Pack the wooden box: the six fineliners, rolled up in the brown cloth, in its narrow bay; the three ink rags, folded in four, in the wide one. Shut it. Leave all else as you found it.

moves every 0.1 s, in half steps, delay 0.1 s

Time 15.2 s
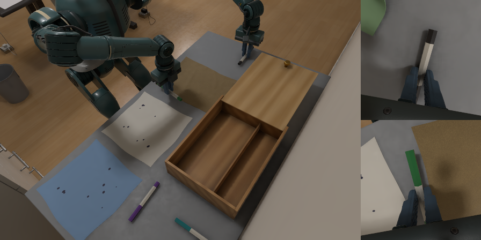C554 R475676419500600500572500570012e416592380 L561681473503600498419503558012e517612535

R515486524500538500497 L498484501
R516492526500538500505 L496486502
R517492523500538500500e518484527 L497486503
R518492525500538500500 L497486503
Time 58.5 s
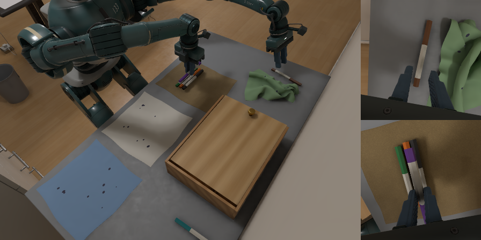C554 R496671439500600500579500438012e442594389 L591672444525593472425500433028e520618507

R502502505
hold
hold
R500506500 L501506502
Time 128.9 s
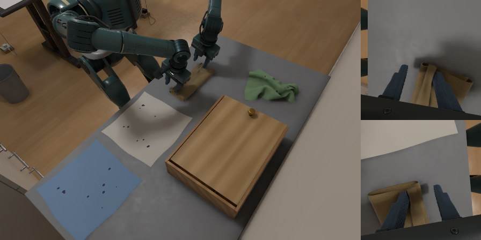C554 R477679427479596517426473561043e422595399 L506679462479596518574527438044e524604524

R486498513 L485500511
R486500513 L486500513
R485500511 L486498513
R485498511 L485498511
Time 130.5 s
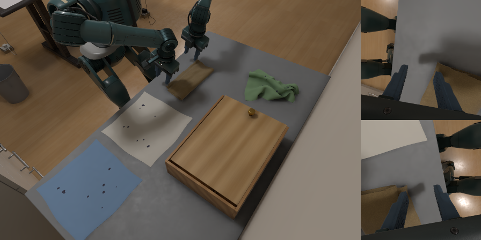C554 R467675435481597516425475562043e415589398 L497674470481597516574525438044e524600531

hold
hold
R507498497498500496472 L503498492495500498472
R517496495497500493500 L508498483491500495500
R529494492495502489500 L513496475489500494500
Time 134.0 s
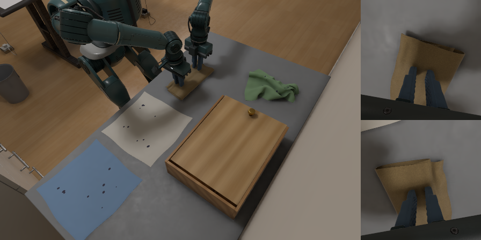C554 R485679431507599508424500564015e420590400 L503678453493599491577500436016e524601527

R508504494 L508500494
R507502495 L508502492
R508502494 L506502493
R508504494 L507500495
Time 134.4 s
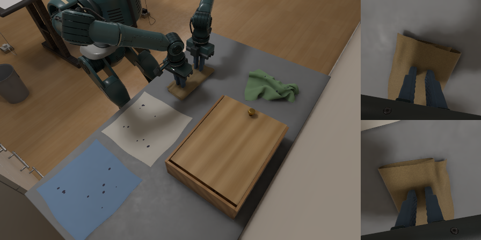C554 R487680430506599508424500564015e420591400 L505679451493599491577500436016e524602526

R508504494 L508500494
R508502494 L508502494
R506502493 L508502494
R505502496 L507502495
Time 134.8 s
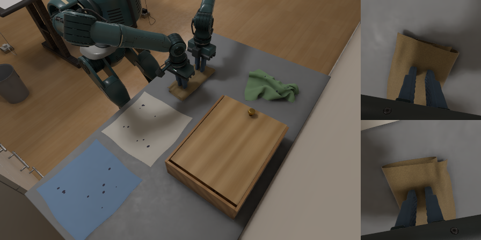C554 R489680428506599508424500564015e421591400 L506679450493599491577500436016e524602526

R505502496 L505500496
R505504496 L503500497
L503502497
L502502499
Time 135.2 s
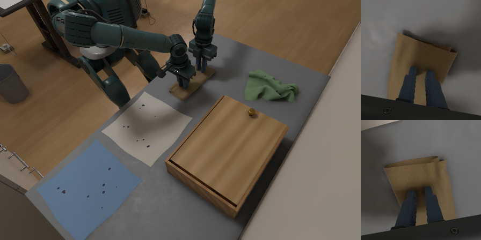C554 R490680428507599508424500564015e422592400 L507679449493599491577500436016e524603525

hold
hold
hold
R499496498500500500513 L503480501500502500492
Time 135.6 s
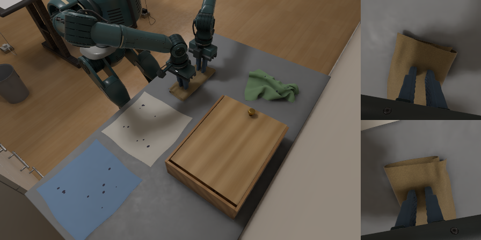C554 R490680428507599508424500564015e422592400 L507679449493599491577499436016e524603525

R497486499 L507460501500504500500
R495476498 L516456502501514497496
R492472497 L526464499502524495500
R489472494498500501500 L533472496502532490500
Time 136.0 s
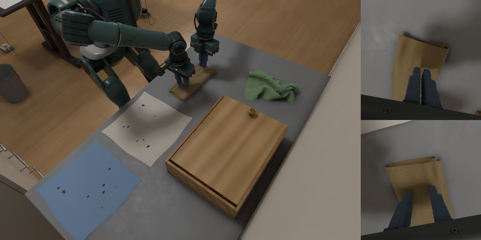C554 R489677427507599508424500564028e420591400 L510672450494600492572499431004e523601526

R483476492 L536482497502534490500
R478480490497498503500 L538486496502536490500
R473482488497498503500 L538484496502538490500
R469486490497500503500 L537484495502538490500
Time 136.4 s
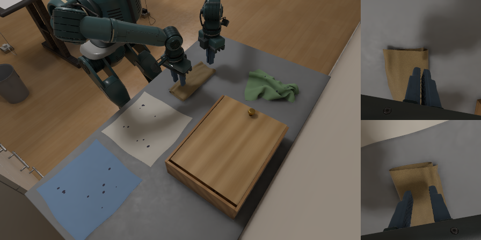C554 R485672425505600506423500564028e416587399 L518667449500600494551495414004e523600526

R468488488497500503500 L537484495502536490500
R468490488497500503500 L537486495500536491500
R468488486497500503500 L537488495500536491500
R467488489495500504500 L536492493502536490500
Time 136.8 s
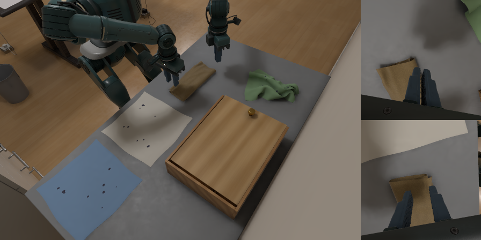C554 R478669423503600504423500564028e411585398 L526664448505600495526494404004e523599525

R467490489 L530498489502538490500
R468490486497500503500 L527502488500538491500
R468492486497500503500 L527504488500536491500
R468494486 L529504487500536491500
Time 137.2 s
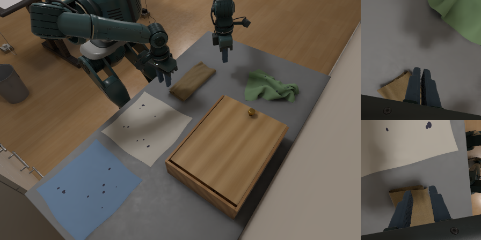C554 R471667420501600501423500564028e405582397 L533663446510599494497494400004e523600524

R467494484498498501500 L528504485500538491500
R467496484 L528504485501538493500
R469500485 L527504486499536494500
R474500485 L524504489499532492500
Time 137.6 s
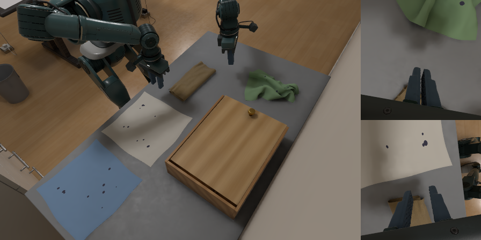C554 R464666416500600500423500563028e398582395 L539664442514599491470495405004e522603522

R477500488 L520504491499526494500
R483500490e480514489 L515504494500520496500
R488500492e484518488 L510502493500514496500
R494500496e492512492 L507500497501508497500
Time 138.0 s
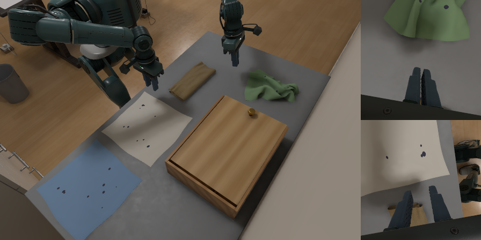C554 R459666414500600500423500563028e392583393 L543665441516598488452497412004e523604521

R497500499 L502500499
hold
hold
B501499500
B510497501
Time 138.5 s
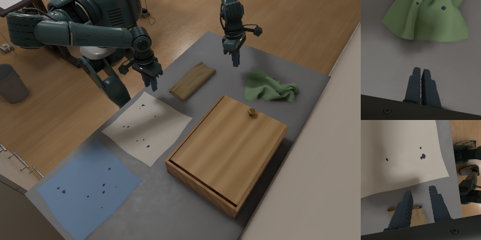C554 R459666413500600500423500563028e390585392 L543665440516598488450497413004e522604521

B524494503
B537491506
B540490506
B533492505
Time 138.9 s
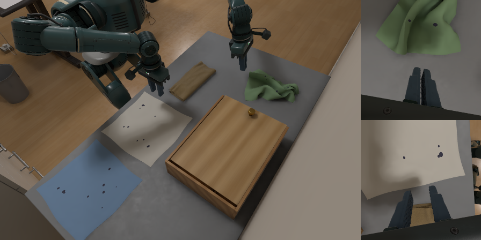C554 R467666405500600500422500562028e397585384 L551665433517598488452497413004e528604515

B518495502
hold
hold
hold
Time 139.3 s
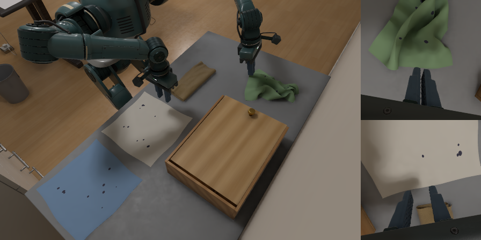C554 R472666399500600500422500562028e404585376 L556665428517598488452497412004e534604508

hold
hold
hold
L500510496
L502522490501500502500
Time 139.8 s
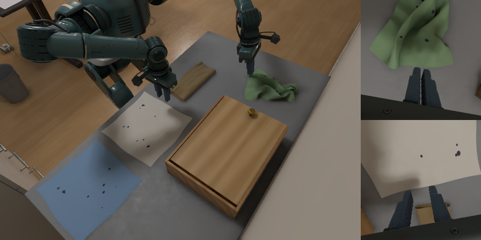C554 R471666400500600500422500562028e404585377 L555665428517598488452497412004e533604508

L503530488
L504534485502500504500
L503534483
L502536486501500502500
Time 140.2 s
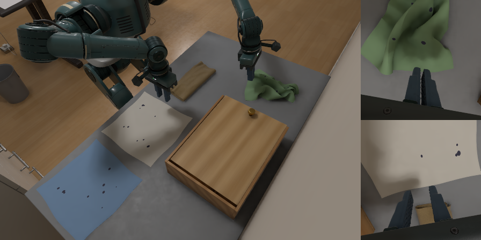C554 R471666400500600500422500562028e404585377 L556672425514598489452497412004e533608504

L502536490
L501536497
L499530498
L497524499
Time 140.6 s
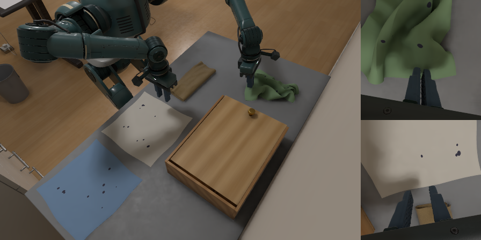C554 R471666400500600500422500562028e404585377 L557679423514598489452497412004e532613501

L500512500
hold
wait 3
L500502500
hold
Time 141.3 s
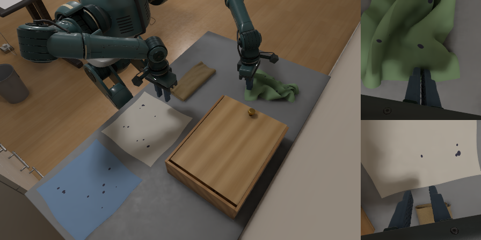C554 R471666400500600500422500562028e404585377 L556682423514598489452497412004e532614501

L500502500
L500502500
L502504499
hold
L499504498
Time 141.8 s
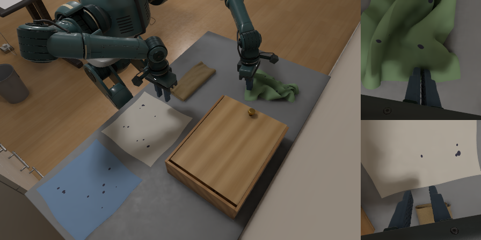C554 R471666400500600500422500562028e404585377 L557682423514598489452497412004e532615501

hold
L500504500
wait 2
L497504503
L493504510
L488506516
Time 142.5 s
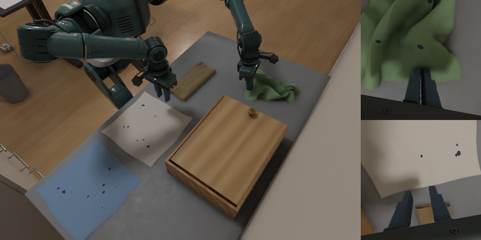C554 R471666400500600500422500562028e404585377 L556682423514598489452497412004e532615501

L482506523
L477508528
L476508530
L476508530
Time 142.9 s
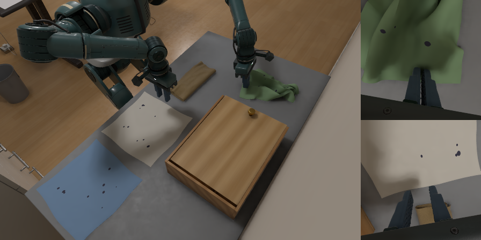C554 R471666400500600500422500562028e404585377 L553682427515598489452497412004e534613506

L476510530
L476510530
L476510530
L476510530
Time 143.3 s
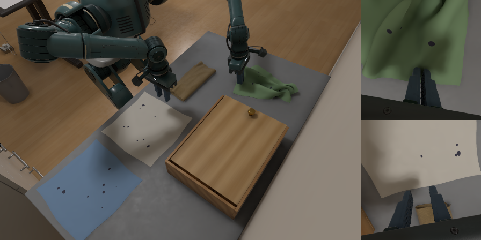C554 R471666400500600500422500562028e404585377 L548682433515598489452497412004e536611512

L476512530
L477512532
L475512533
L476512530
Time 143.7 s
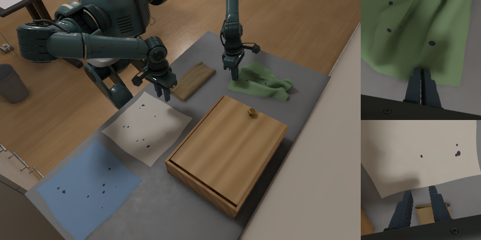C554 R471666400500600500422500562028e404585377 L543682439515598488452497412004e537609518

L479512527
L484512523
L488510518
L493510514
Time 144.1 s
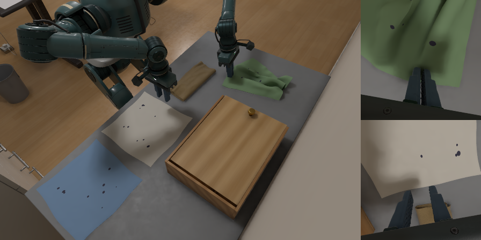C554 R471666400500600500422500562028e404585377 L539682444515598488452497412004e538609522

hold
hold
hold
hold
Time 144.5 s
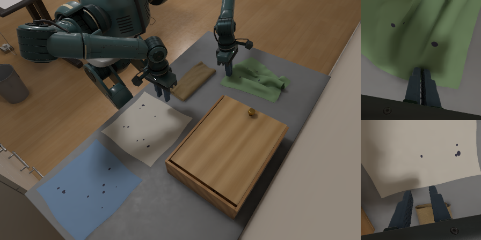C554 R471666400500600500422500562028e404585377 L538682445515598489452497412004e538608523

hold
L503484501501500502540
L503464497501500502540
L506440478497502497540
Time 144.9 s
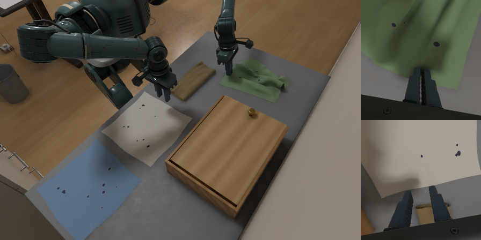C554 R471666400500600500422500562028e404585377 L539680445514598489452497412009e538608523

L500430456494508492532
L498432431490514487500
L496442412487518482500
L495446406487518480500
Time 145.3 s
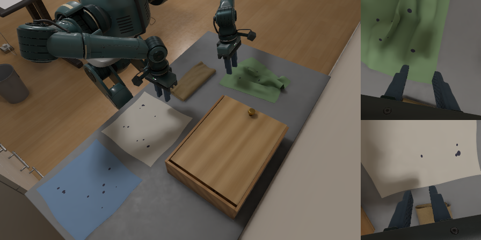C554 R471665400500600500422500562028e404585377 L538666434520596482445496416045e536603519

L493448405485518480500
L495452406485518480500
L498456402485518480500
L505468397485518480500e467494440
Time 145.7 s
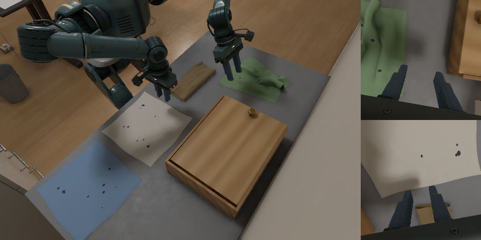C554 R471666400500600500422500562028e404585377 L537655413530590469434496425045e531599506

L510480393482516479500
L514486393482514479500
L515490395483514481500
L515502415487512486500
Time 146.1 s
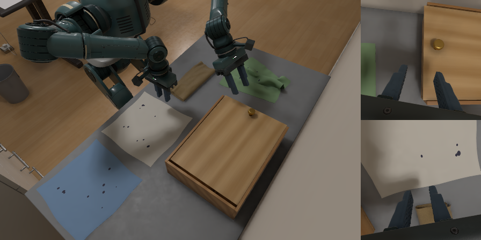C554 R471666400500600500422500562028e404585377 L539651390538581455425498433045e523600491

L515512434491508489500
L514522459
L510528478497502497500
L508520492
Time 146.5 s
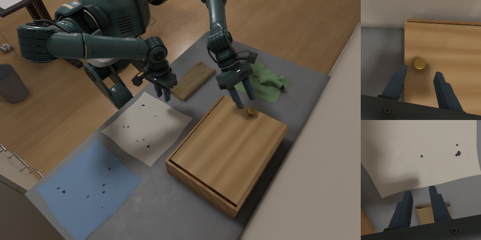C554 R471666400500600500422500562028e404585377 L542654378541576449422500437045e516607481

L504508498
hold
hold
L503504497
L508508492
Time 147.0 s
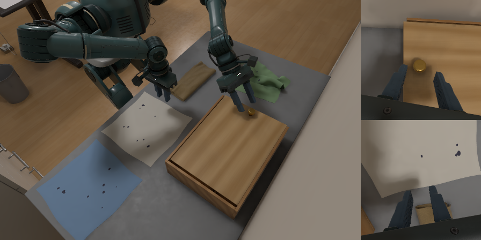C554 R471666400500600500422500562028e404585377 L543655377541575448422500438045e516609480

L509512490
L510514489499500498500
L511514491
L510512489
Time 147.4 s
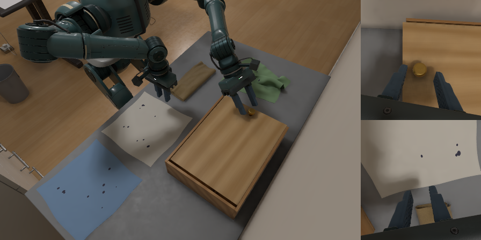C554 R471666400500600500422500562028e404585377 L545658375541575448422500438045e514611478

L509512490
L508510492
hold
hold
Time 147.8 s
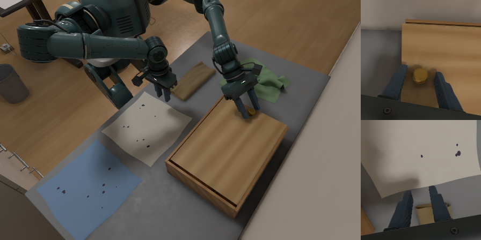C554 R471666400500600500422500562028e404585377 L547660373541575448422500438045e512614476

hold
L500500500499500498494
hold
L500500500500500500494
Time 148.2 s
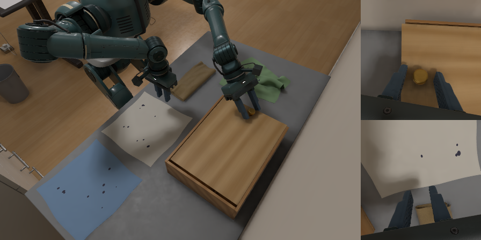C554 R471666400500600500422500562028e404585377 L547660373542574448422500438041e512614476

hold
L500500500500500500494
hold
L503500501500500500494
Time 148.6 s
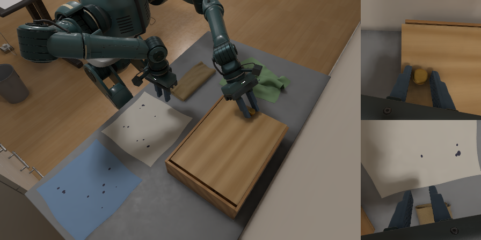C554 R471666400500600500422500562028e404585377 L547660373542574448422500438029e512614476

hold
L500500500500500500494
hold
hold
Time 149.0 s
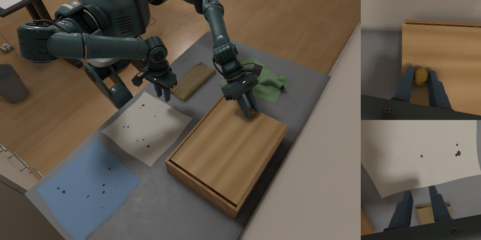C554 R471666400500600500422500562028e404585377 L547660373542574448422500438023e512614476

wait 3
L504500505
L510500513
L519500524
L526500534
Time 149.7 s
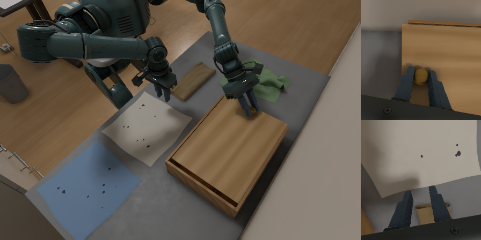C554 R471666400500600500422500562028e404585377 L548660375542574448422500438023e513614477

L531500541
L533500545
L533502545
L532502543
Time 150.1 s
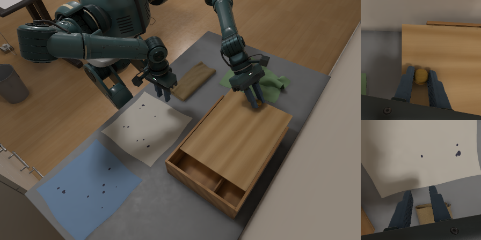C554 R471666400500600500422500562028e404585377 L555660384542574447422500438023e521612485

L532502543
L532502543
L532502543
L532502543
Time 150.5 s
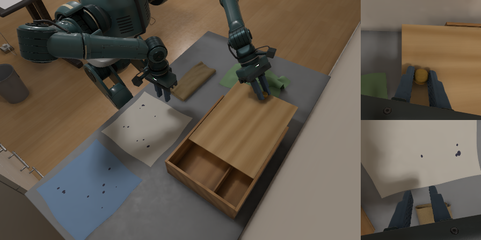C554 R471666400500600500422500562028e404585377 L562660393542574447422500438023e528610494

L532502543
L533502545
L533502545
L532504543
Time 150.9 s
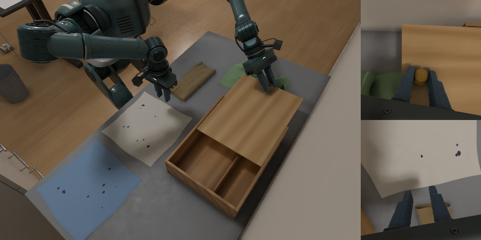C554 R471666400500600500422500562028e404585377 L569660402542574447422500438023e532610503

L532504543
L532504543501498502500
L532504543
L532504543
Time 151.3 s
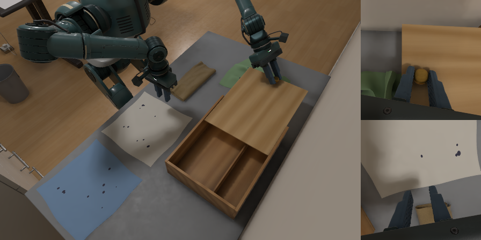C554 R471666400500600500422500562028e404585377 L576660411542574447422500438023e536610511

L533504545
L533504545
L533504545
L532504543
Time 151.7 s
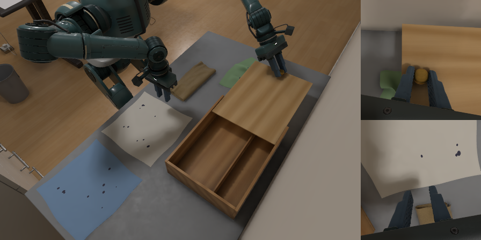C554 R471666400500600500422500562028e404585377 L583660420542574447422500438023e538611519

L531504541
L527504536
L522504530
L516504521
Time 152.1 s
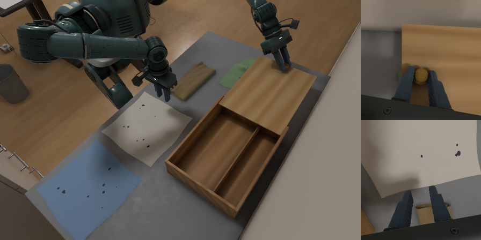C554 R471666400500600500422500562028e404585377 L589660428542574447422499438023e539612526

L510504513
hold
hold
hold
L501504502502500499517
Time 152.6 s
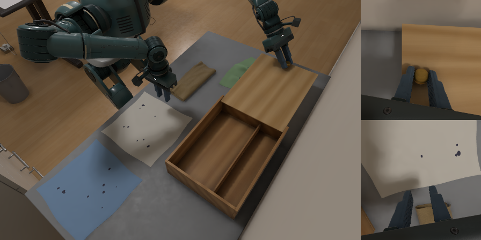C554 R471666400500600500422500562028e404585377 L591660430542574447422499438023e540612528

hold
hold
hold
hold
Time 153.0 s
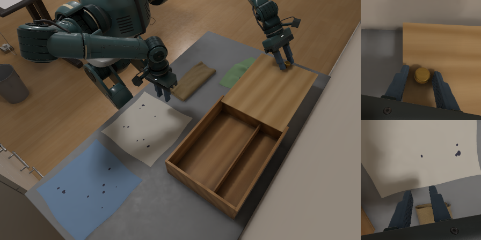C554 R471666400500600500422500562028e404585377 L591661431542574448422500438040e540612528

hold
R502500504 L491484510500498500494
R503502507 L479470522501498502500
R504502514 L467468530501492508494
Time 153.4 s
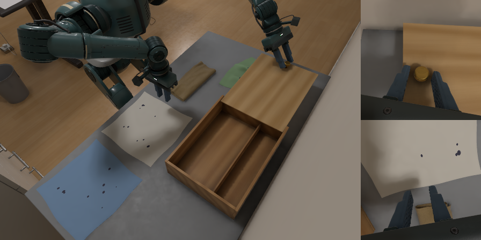C554 R472666400500600500422500562028e404585377 L589658432542574448422500437034e540612529

R505504515 L460476533505482515494
R507504516 L456486530509476520500
R507502516500502500500 L455496527510474522500
R505502517 L454500525508472523500
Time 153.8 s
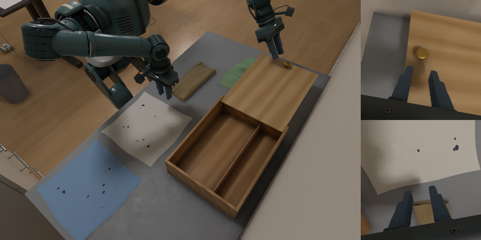C554 R473666403500600500422500562028e406584377 L581654439540581457432495427028e539607535

R505504517 L452500526508470523500
R505504517 L454498525511472524500
R507504516 L454500525511472524500e495480493
R507504516 L454500525511472524500
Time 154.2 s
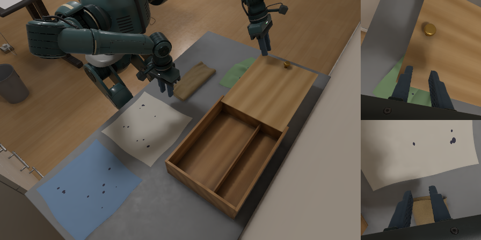C554 R474667407500600500422500563028e409584378 L571654444533590470450490414028e538604534

R505502517 L452498526510472522500
R505502517500502500500 L451500524507470521500
R507504516 L451502522507470521500
R507504516 L451506517505468517500
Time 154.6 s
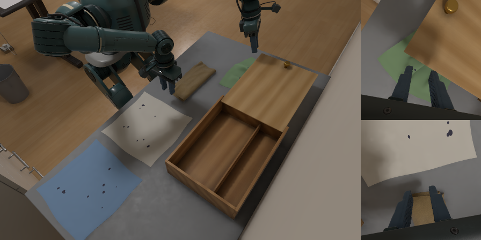C554 R475668411500600500423500563028e412583380 L560654450523596482472489405028e538601534

R507502516 L449512514504466514500
R505502517 L448514512503466512500
R507504516 L448516512503464512500
R506506515 L448516512503464512500
